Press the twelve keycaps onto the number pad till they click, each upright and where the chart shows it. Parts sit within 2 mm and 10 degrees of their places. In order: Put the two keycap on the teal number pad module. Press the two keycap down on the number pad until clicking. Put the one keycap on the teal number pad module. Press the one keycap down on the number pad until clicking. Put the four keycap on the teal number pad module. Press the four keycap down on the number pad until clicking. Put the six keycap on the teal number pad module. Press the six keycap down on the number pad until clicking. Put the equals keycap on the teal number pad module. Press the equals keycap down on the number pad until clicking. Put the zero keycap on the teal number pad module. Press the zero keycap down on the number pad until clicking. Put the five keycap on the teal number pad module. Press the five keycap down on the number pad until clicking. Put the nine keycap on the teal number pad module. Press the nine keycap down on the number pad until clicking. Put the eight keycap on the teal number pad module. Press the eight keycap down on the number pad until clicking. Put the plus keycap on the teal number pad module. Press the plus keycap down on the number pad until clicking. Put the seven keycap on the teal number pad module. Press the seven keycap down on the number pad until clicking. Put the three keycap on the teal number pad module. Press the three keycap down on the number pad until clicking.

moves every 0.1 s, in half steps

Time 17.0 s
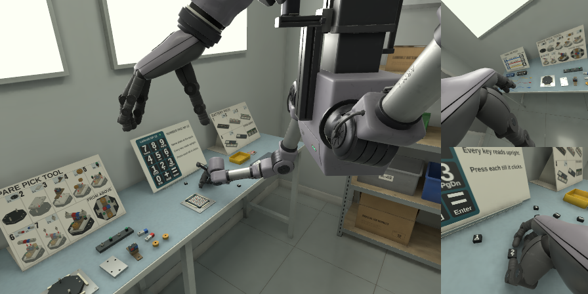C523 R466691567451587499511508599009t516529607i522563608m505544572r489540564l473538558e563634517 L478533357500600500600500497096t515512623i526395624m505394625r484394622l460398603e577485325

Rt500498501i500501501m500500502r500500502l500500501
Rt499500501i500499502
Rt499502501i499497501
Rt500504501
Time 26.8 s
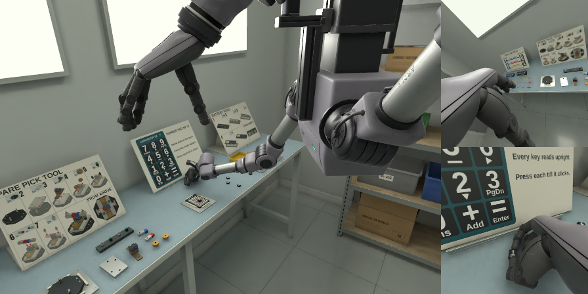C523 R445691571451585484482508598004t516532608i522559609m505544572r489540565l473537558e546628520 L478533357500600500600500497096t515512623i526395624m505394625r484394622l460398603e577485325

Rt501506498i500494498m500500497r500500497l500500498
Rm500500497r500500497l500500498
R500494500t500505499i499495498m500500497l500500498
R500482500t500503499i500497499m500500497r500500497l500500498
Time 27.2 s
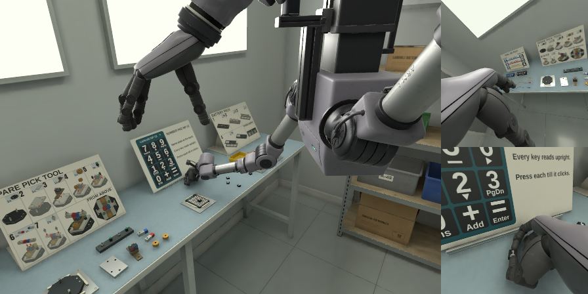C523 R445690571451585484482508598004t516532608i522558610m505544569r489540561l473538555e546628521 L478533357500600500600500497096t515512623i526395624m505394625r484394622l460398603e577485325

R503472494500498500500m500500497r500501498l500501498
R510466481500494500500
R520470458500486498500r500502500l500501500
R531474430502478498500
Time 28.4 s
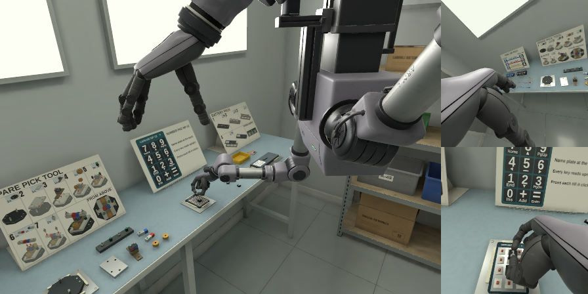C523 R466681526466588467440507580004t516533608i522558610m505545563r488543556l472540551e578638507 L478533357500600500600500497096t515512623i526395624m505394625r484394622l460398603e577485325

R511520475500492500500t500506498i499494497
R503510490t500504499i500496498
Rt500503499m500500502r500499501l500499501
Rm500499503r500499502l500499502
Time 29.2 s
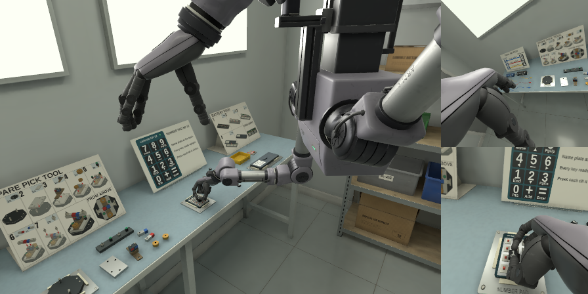C523 R467683522467588466437507578004t515532608i522558610m505544566r488542559l473539554e579638504 L478533357500600500600500497096t515512623i526395624m505394625r484394622l460398603e577485325

R493500487504500504500
R490502485505500506500
R493504489505500506500
R495506494
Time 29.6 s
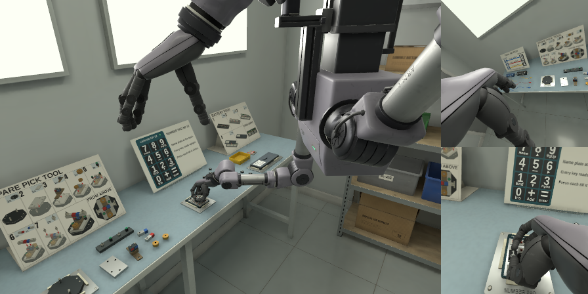C523 R465684520464588469437502578004t515532608i522558610m505544566r488542559l473539554e579639500 L478533357500600500600500497096t515512623i526395624m505394625r484394622l460398603e577485325

R498506498
R500508500
R500508500
R500508500
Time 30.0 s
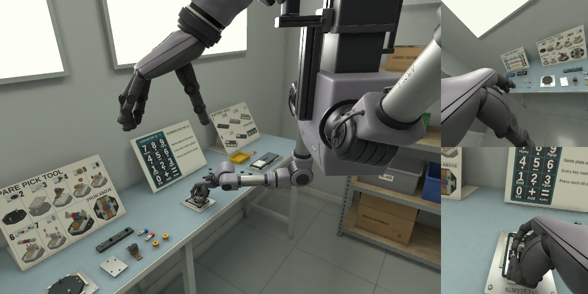C523 R465686520464588469437502578004t515532608i522558610m505544566r488542559l473539554e578639499 L478533357500600500600500497096t515512623i526395624m505394625r484394622l460398603e577485325

R500506500
hold
hold
hold
Rt501502499i500498499
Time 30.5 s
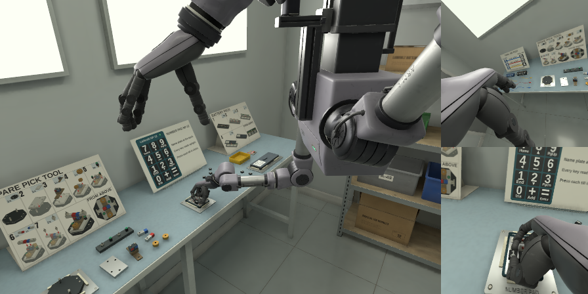C523 R465686520464588469437502578004t515532608i522558610m505544566r488542559l473539554e578639499 L478533357500600500600500497096t515512623i526395624m505394625r484394622l460398603e577485325

Rt500500501i500499500
Rt500499500i500501500
Rt500499500
Rt500498500i500502500
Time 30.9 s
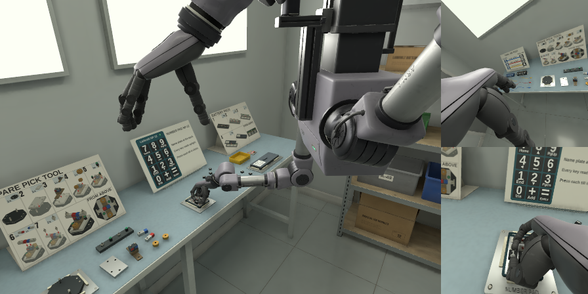C523 R465686520464588469437502578005t515531608i522559610m505544566r488542559l473539554e578639499 L478533357500600500600500497096t515512623i526395624m505394625r484394622l460398603e577485325

Rt500498500i500502500
hold
Rt500501500i500502500m500500504r500499503l500499503
R498496500t500499500i500503500m500500506r500499505l500499504
R498486500t500498500i500503500m500500506r500499505l500499504
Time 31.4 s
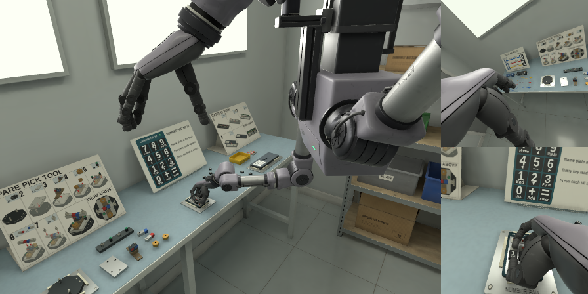C523 R465686520464588469437502578008t515530608i522563610m505544570r489541563l473538557e578639499 L478533357500600500600500497096t515512623i526395624m505394625r484394622l460398603e577485325

R492482503502500502500m500500504r500499504l500500503
R485488508502502504500m500500503l500500502
R481498510
R483502510500502502500
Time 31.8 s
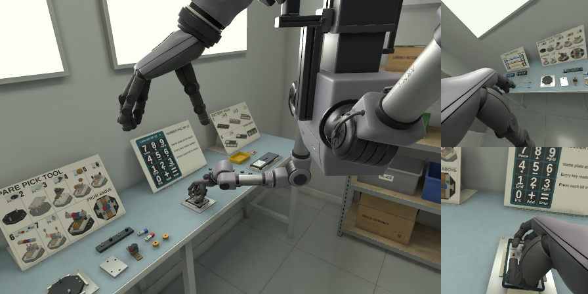C523 R462684521462588470438500578011t515528608i522564610m505544574r489540566l473538559e576639500 L478533357500600500600500497096t515512623i526395624m505394625r484394622l460398603e577485325

R489508505
R496514502
R500516500
R502520500
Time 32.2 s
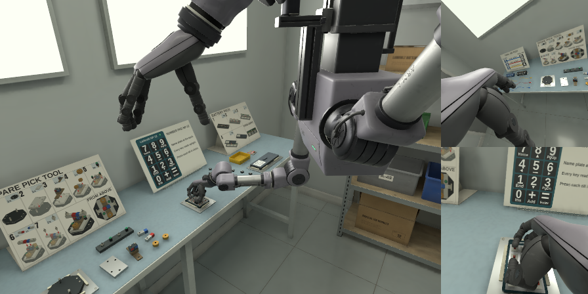C523 R461685522462588471438500579011t516528607i522564610m505544574r489540566l473538559e575639500 L478533357500600500600500497096t515512623i526395624m505394625r484394622l460398603e577485325

R502522500
Rt499501502
hold
R500516498502500500500t497501503
Rt496501503
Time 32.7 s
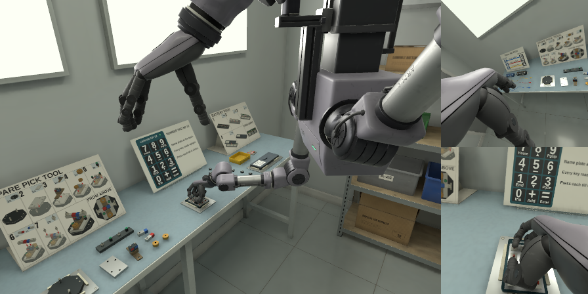C523 R461686522462588470438500579011t518528607i522564610m505544574r489540566l473538559e575639500 L478533357500600500600500497096t515512623i526395624m505394625r484394622l460398603e577485325

Rt496501503
R502518498t496501504
R502514498t496502504
R502504498t496502504
R502496498t496502503
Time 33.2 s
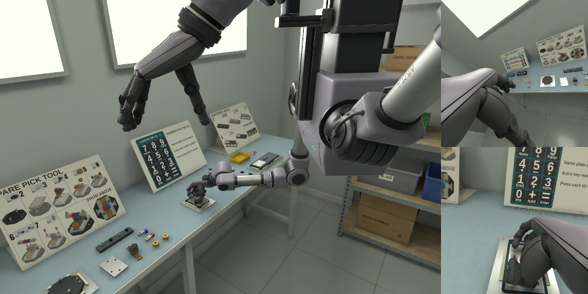C523 R461685522462588470438500579010t516529609i522564610m505544574r489540566l473538559e575639500 L478533357500600500600500497096t515512623i526395624m505394625r484394622l460398603e577485325

R502490500
R503480508502498500500
R504472522504494498500t500499499
R505474548508488495500t502499498
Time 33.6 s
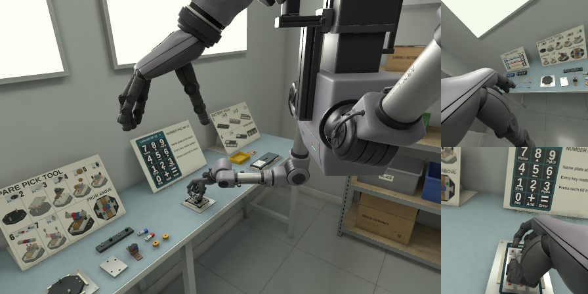C523 R461681524463588471437499578009t513530610i522564610m505544574r489540566l473538559e575638503 L478533357500600500600500497096t515512623i526395624m505394625r484394622l460398603e577485325

R510480575511480491500
R515484599513476489500t502499499
R516488613517472488500
R517492617519470488500
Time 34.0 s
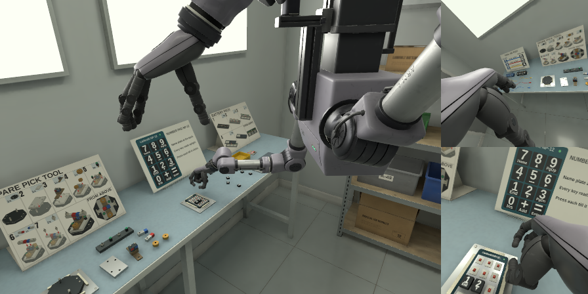C523 R465678543475593475425497566011t515528609i522564610m505544574r489540566l473538559e576632524 L478533357500600500600500497096t515512623i526395624m505394625r484394622l460398603e577485325

R519496617519470488500
R519498619519470490500
R519502619519470492500
R517504619521470492500
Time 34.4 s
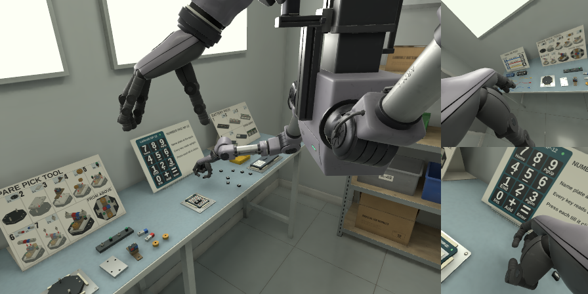C523 R469678569487598484411496546011t515528609i522564610m505544574r489540566l473538559e576620544 L478533357500600500600500497096t515512623i526395624m505394625r484394622l460398603e577485325

R517508617521470494500
R519512617521470494500
R519514619522470496500
R518516609522472498500
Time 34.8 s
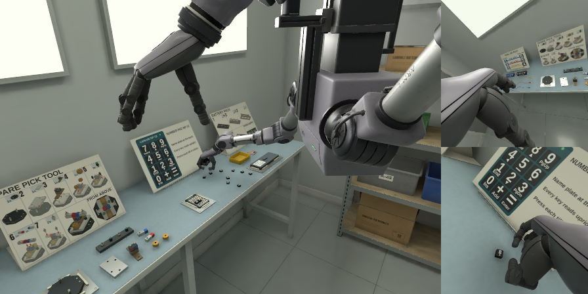C523 R474680594494600497403495525011t515528609i522564610m505544574r489540566l473538559e568611553 L478533357500600500600500497096t515512623i526395624m505394625r484394622l460398603e577485325

R516518595520476498500
R512522571516482498500
R507528548510488499500
R505530526506492499500
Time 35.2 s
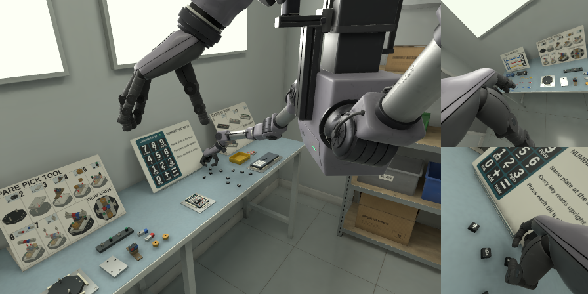C523 R476685611494600507401494511011t515528609i522564610m505544574r489540566l473538559e556608554 L478533357500600500600500497096t515512623i526395624m505394625r484394622l460398603e577485325

R501526512
R500520504
R500518500
R500512500
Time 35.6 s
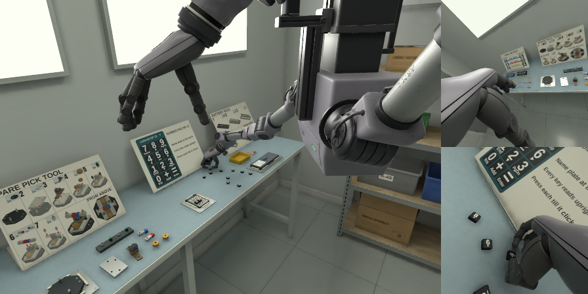C523 R477690612494600508401494509011t515528609i522564610m505544574r489540566l473538559e548606552 L478533357500600500600500497096t515512623i526395624m505394625r484394622l460398603e577485325

hold
hold
hold
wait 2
R502500502t500502500i500498500
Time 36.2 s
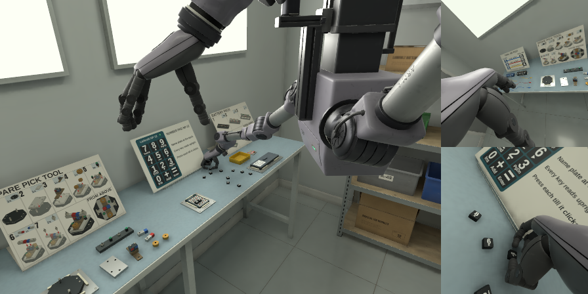C523 R477690612494600508401494509011t515528609i522564610m505544574r489540566l473538559e547606551 L478533357500600500600500497096t515512623i526395624m505394625r484394622l460398603e577485325

Rt500505500i499494500
Rt500505500
Ri499495500
Rt500498499i500499499
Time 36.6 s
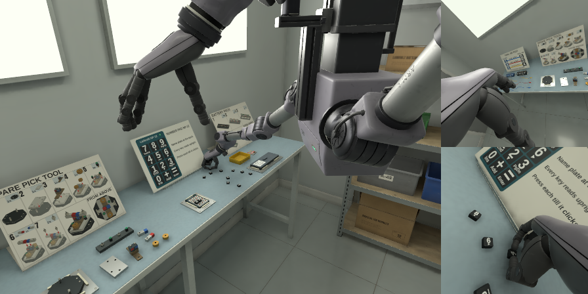C523 R477690613494600508401494509004t515532609i522559611m505544574r489540566l473538559e547606552 L478533357500600500600500497096t515512623i526395624m505394625r484394622l460398603e577485325

Rt501501498i500497497m500500499r500500499l500500499
Rt501503498i500496497m500500497r500500497l500500498
Rt501504499l500500497
R500498500t500505499i499496499m500500497r500500497
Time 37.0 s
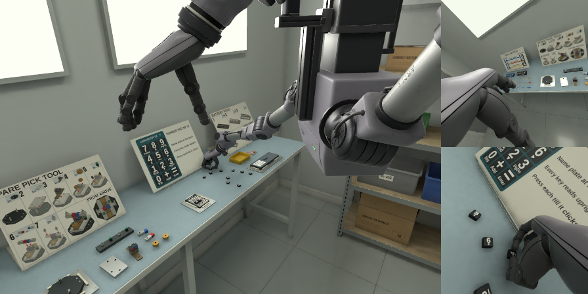C523 R477690613494600508401494509004t516531608i522558609m505544571r489540563l473538557e547606552 L478533357500600500600500497096t515512623i526395624m505394625r484394622l460398603e577485325

R500488500i500495498m500500497r500500497l500500498
R500478500t501506498i500494498m500500497l500500498
R501472492502504500500t501507497i499493497m500500497r500500497l500500498
R497472476500510500500m500500497l500500498
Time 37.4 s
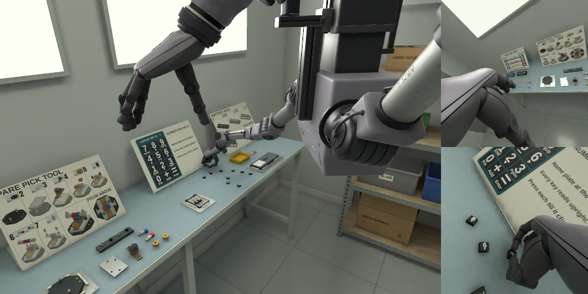C523 R477685612495599509401494511004t515532608i522558610m505544568r489540559l473538554e554607553 L478533357500600500600500497096t515512623i526395624m505394625r484394622l460398603e577485325

R495478450500520500500t501508497m500500497r500501497l500501498
R490480431500530500500
R489486413498538500500m500500497l500501498
R488486405498546500500m500501498r500501499
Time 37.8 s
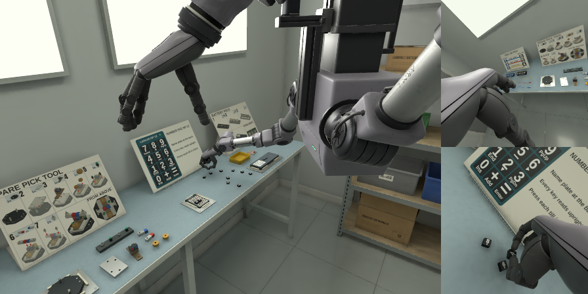C523 R475681597498600509406495534004t515532608i522558610m505544564r488541557l473539552e569614550 L478533357500600500600500497096t515512623i526395624m505394625r484394622l460398603e577485325

R485486403500552502500
R485488403500556502500i499492496m500501499r500501499l500501499
R486492405498560500500
R486492407498562500500
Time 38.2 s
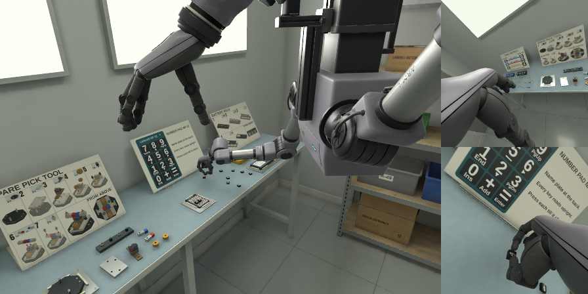C523 R472679577500600508428494569004t515532609i522557610m505545563r488542556l472540551e570625537 L478533357500600500600500497096t515512623i526395624m505394625r484394622l460398603e577485325

R486494405500568500500
R485496403500572498500
R485498399500576498500
R485500399500580498500
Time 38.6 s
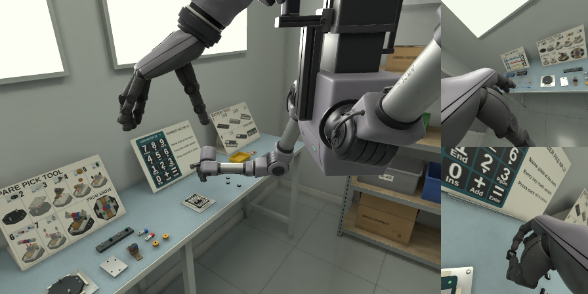C523 R470678556503600507473494596004t515532609i522557610m505545563r488542556l472540551e557634513 L478533357500600500600500497096t515512623i526395624m505394625r484394622l460398603e577485325

R485504399500582498500
R485504399500586500500
R485504397498592500500
R485506401498592498500
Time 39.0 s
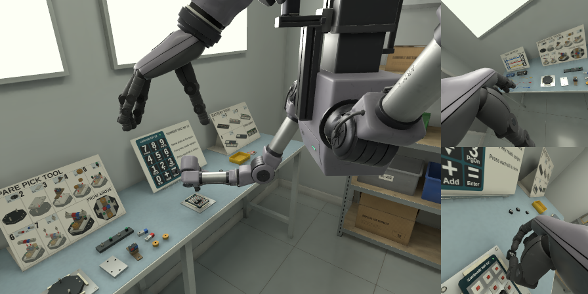C523 R467679536505600504536495593004t515532609i522557610m505545563r488542556l472540551e538631494 L478533357500600500600500497096t515512623i526395624m505394625r484394622l460398603e577485325

R484508409500586498500
R486512425500574498500
R492518445498556498500
R496520466498534498500
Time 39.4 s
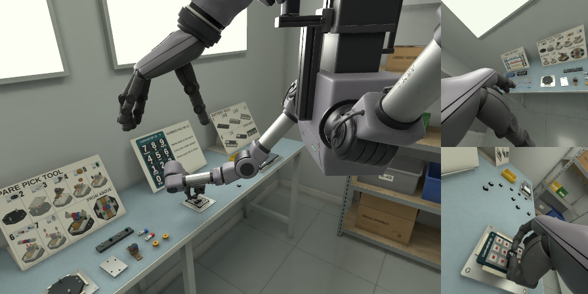C523 R464682522506600501575495566004t515532609i522557610m505545563r488542556l472540551e521621488 L478533357500600500600500497096t515512623i526395624m505394625r484394622l460398603e577485325

R500514482498516498500
hold
hold
hold
R494500503503496508500
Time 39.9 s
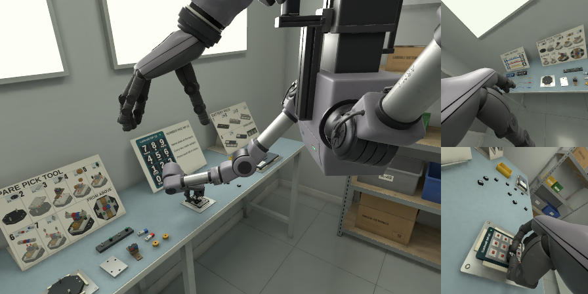C523 R465683521506600500578495563004t515532609i522557610m505545563r488542556l472540551e519619487 L478533357500600500600500497096t515512623i526395624m505394625r484394622l460398603e577485325

R493502507508494515500
R495504507510492517500
R495504507510492517500
R494506503
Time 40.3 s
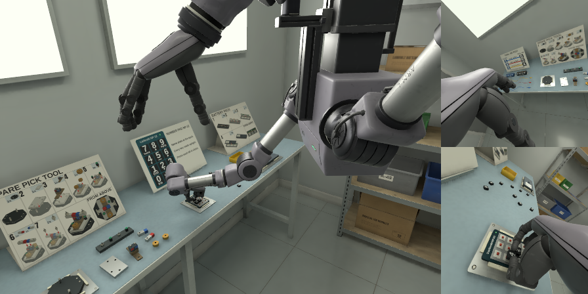C523 R463683522495600507575499567004t515532609i522557610m505545563r488542556l472540551e524623486 L478533357500600500600500497096t515512623i526395624m505394625r484394622l460398603e577485325

R498508502
R498506500
R500506500
R500508500
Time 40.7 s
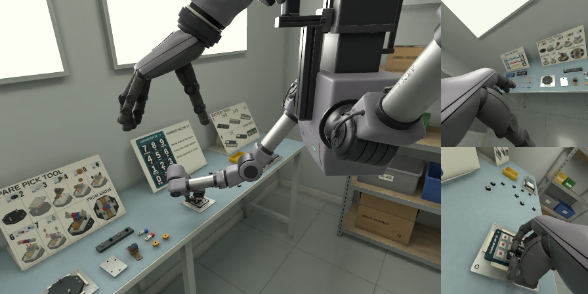C523 R462685522493600507574500567004t515532609i522557610m505545563r488542556l472540551e525623486 L478533357500600500600500497096t515512623i526395624m505394625r484394622l460398603e577485325

R500508500
hold
hold
Rt501505498i499494497
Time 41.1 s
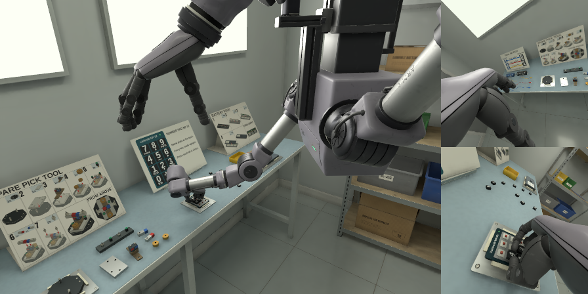C523 R462686523493600507574500567004t515532609i522557610m505545563r488542556l472540551e524623486 L478533357500600500600500497096t515512623i526395624m505394625r484394622l460398603e577485325

Rt500502499i500498499
Rt500499500i500501500
hold
Rt500499500i500502500
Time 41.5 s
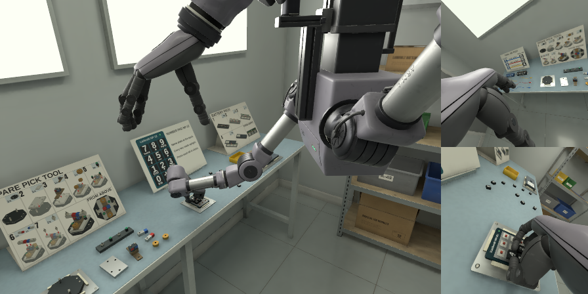C523 R462686522493600507574500567005t515531609i522558610m505545563r488542556l472540551e524623486 L478533357500600500600500497096t515512623i526395624m505394625r484394622l460398603e577485325

Rt500498500i500502500
Rt500497500i500503500
Rt500498500i500503500m500499502r500499502l500499502
R500500500t501500500m500499506r500499505l500499504
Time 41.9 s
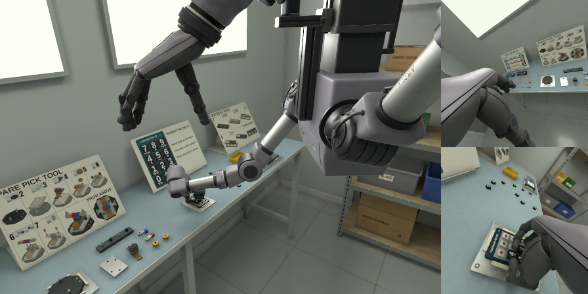C523 R462686522493600507574500567009t515529608i522561610m505545564r488542557l472539552e524623486 L478533357500600500600500497096t515512623i526395624m505394625r484394622l460398603e577485325

Rt500502500m500498507r500499505l501498505
Rt500501500i500501500m500499507r500499506l500498505
R500492500t500499500i500503499m500500505r500499505l500499504
R502482502500500498500m500500504r500499504l500500503
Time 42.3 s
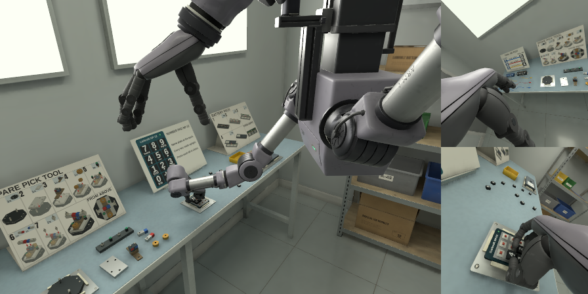C523 R462685522494600507574500567009t515530608i522564610m505543572r489540564l473537558e524623486 L478533357500600500600500497096t515512623i526395624m505394625r484394622l460398603e577485325

R507484509503500490500
R512492515506502479500m500500501
R510500515506502479500
R507504511502500486500
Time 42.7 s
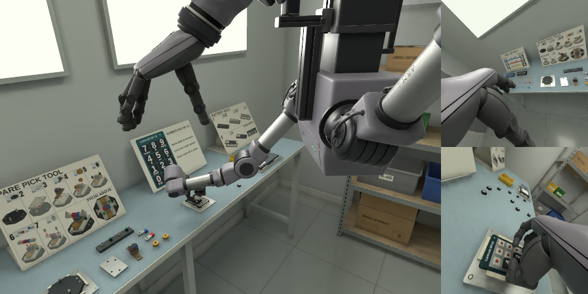C523 R465684525506599510574489566010t515529608i523565609m505543574r489540566l473538559e521620487 L478533357500600500600500497096t515512623i526395624m505394625r484394622l460398603e577485325

R507510505501500492500
R502514502
R500516498
R500518500
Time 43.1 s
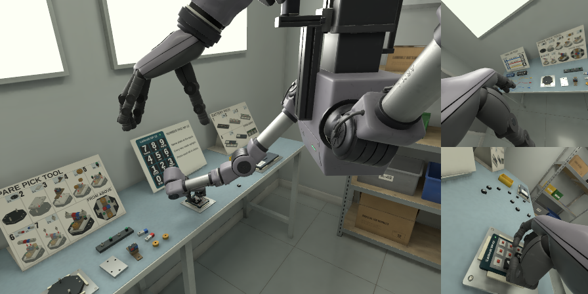C523 R465685525508599511574487566008t515531606i523565609m505543574r489540566l473538559e519618487 L478533357500600500600500497096t515512623i526395624m505394625r484394622l460398603e577485325

R504518500t501498502
Rt501496503
Rt502495504
Rt502494505
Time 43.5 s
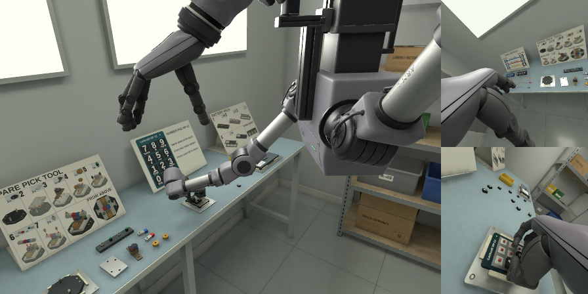C523 R465686525507599510574488566007t515532605i523565609m505543574r489540566l473538559e518618487 L478533357500600500600500497096t515512623i526395624m505394625r484394622l460398603e577485325

R506510501
R506504501t501493506
R506494499t501492506
R504486500
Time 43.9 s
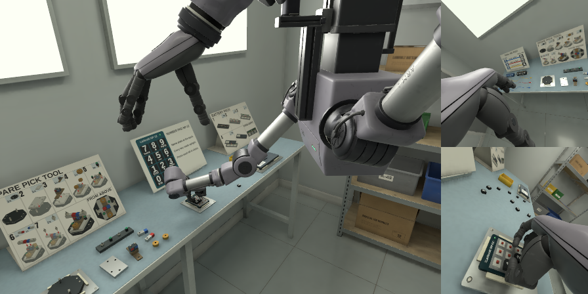C523 R465685526507599510574488566011t516528610i523565609m505543574r489540566l473538559e519619487 L478533357500600500600500497096t515512623i526395624m505394625r484394622l460398603e577485325

R500482502500498500500
R502474516502492504500t500498500
R508470537503484506500t499503498
R518476571505472511500t499504497
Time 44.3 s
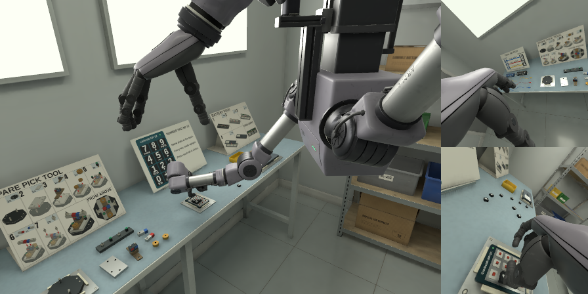C523 R466679531503599512568489572014t516525610i523565609m505543574r489540566l473538559e524623489 L478533357500600500600500497096t515512623i526395624m505394625r484394622l460398603e577485325

R523486600506458519500t499504498
R532496625505448526500
R533500637503442530500
R532502645501438532500
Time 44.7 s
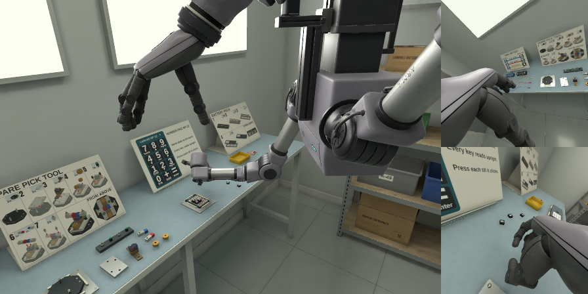C523 R471678557480597512538497592011t515528609i523565609m505543574r489540566l473538559e547633504 L478533357500600500600500497096t515512623i526395624m505394625r484394622l460398603e577485325

R532506645499436530500
R530512646495436531500
R527516642491438529500
R526518624489444525500
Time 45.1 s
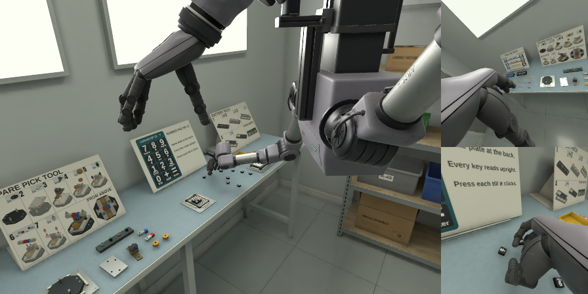C523 R477681586460591493493504600011t515528609i523565609m505543574r489540566l473538559e573627535 L478533357500600500600500497096t515512623i526395624m505394625r484394622l460398603e577485325

R521522604488454521500
R514528575492468517500
R509532549495480511500
R503532524497492506500
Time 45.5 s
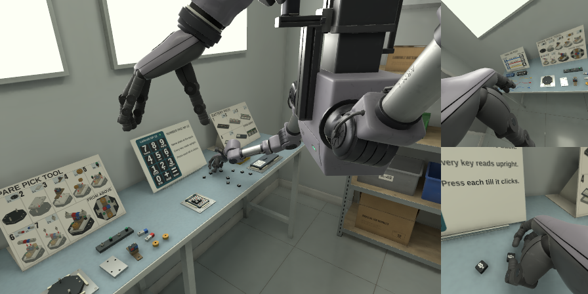C523 R479687599455587479471508595011t515528609i523565609m505543574r489540566l473538559e577618547 L478533357500600500600500497096t515512623i526395624m505394625r484394622l460398603e577485325

R497524506
R494520497
R496514496500500500500
R498508500
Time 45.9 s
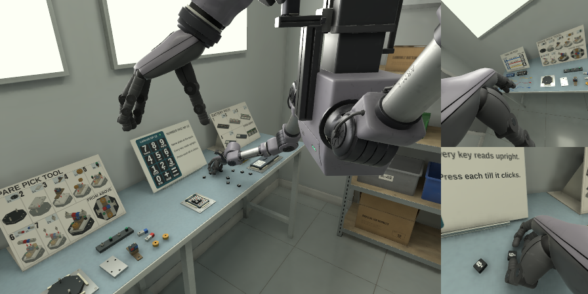C523 R478690599454586479471508595011t515528609i523565609m505543574r489540566l473538559e574620544 L478533357500600500600500497096t515512623i526395624m505394625r484394622l460398603e577485325

R500504500
hold
Rl500500501
hold
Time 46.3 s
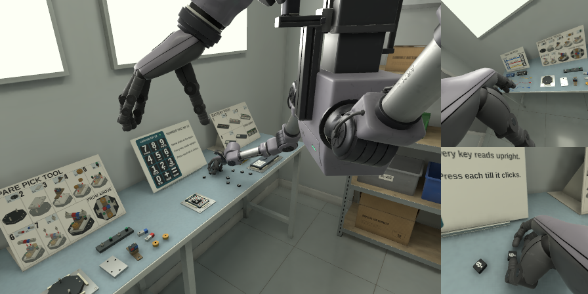C523 R478690599454586479471508595010t515529609i523565609m505543574r489540566l473538559e573620544 L478533357500600500600500497096t515512623i526395624m505394625r484394622l460398603e577485325

hold
R502504498
Rt500501500i500499501
Rt500504500i499496501
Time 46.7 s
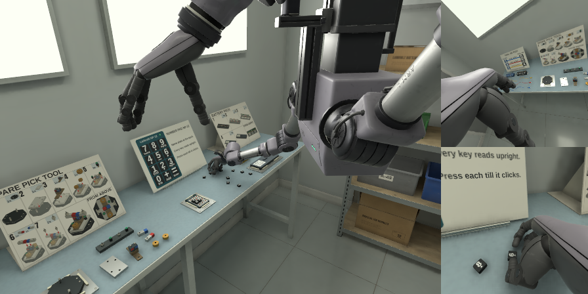C523 R478690599454586479471508595010t515529609i522564610m505543574r489540566l473538560e573620544 L478533357500600500600500497096t515512623i526395624m505394625r484394622l460398603e577485325

Ri499495500
Rt500504500i499494500
hold
Rt500499500i500499500
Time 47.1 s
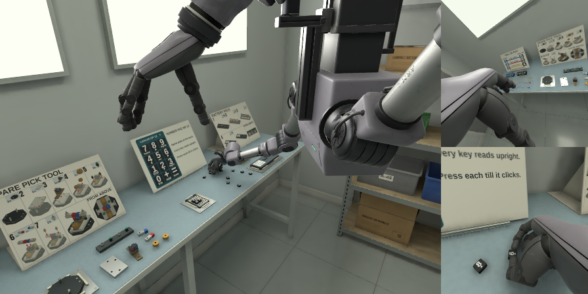C523 R478690599454586479471508595004t515532609i522559610m505543574r489540566l473538560e573620544 L478533357500600500600500497096t515512623i526395624m505394625r484394622l460398603e577485325

Rt501500499i500498498l500500499
Rt501503498i500495497m500500497r500501498l500500498
Ri500496498r500500497l500500497
Rm500500497r500500497
